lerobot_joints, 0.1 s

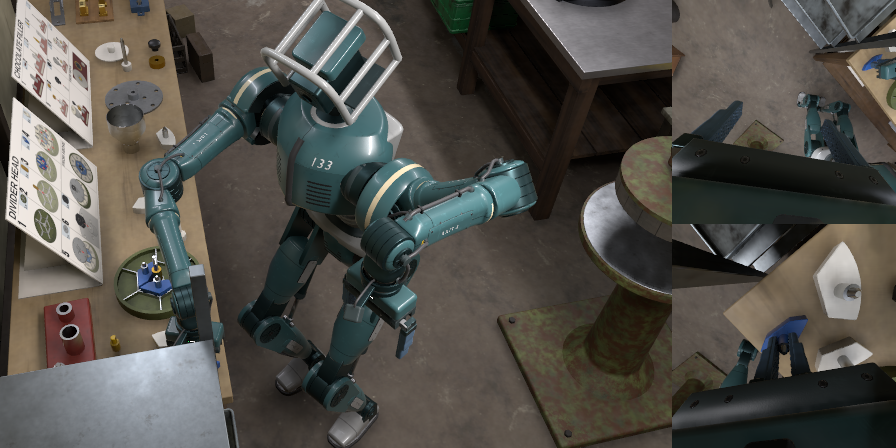R joints 83 -3 -97 64 -94 81 30, 484 76 41, 0 0 -100, 62 -79 0, 15. L joints 2 134 9 88 135 -100 5, 354 434 414, 0 0 -100, 0 -100 0, 110. Torso joints 380. Base. Camera 929 871 1426, -50 -47 -73, -72 69 4
{"right_j1.pos": 83.0, "right_j2.pos": -3.2, "right_j3.pos": -96.6, "right_j4.pos": 64.3, "right_j5.pos": -93.6, "right_j6.pos": 81.3, "right_j7.pos": 30.2, "right_grip.pos": 14, "left_j1.pos": 2.4, "left_j2.pos": 134.5, "left_j3.pos": 9.3, "left_j4.pos": 88.4, "left_j5.pos": 134.9, "left_j6.pos": -100.1, "left_j7.pos": 5.4, "left_grip.pos": 100, "t1.pos": 380.4, "forward.pos": 0.0, "left.pos": 0.0, "turn_left.pos": 0.0}

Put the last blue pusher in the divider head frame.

{"right_j1.pos": 86.1, "right_j2.pos": -3.0, "right_j3.pos": -94.9, "right_j4.pos": 65.7, "right_j5.pos": -91.8, "right_j6.pos": 84.4, "right_j7.pos": 30.9, "right_grip.pos": 0, "left_j1.pos": 2.4, "left_j2.pos": 134.4, "left_j3.pos": 9.3, "left_j4.pos": 88.4, "left_j5.pos": 134.9, "left_j6.pos": -100.1, "left_j7.pos": 5.5, "left_grip.pos": 100, "t1.pos": 380.5, "forward.pos": -0.1, "left.pos": 0.0, "turn_left.pos": 0.0}
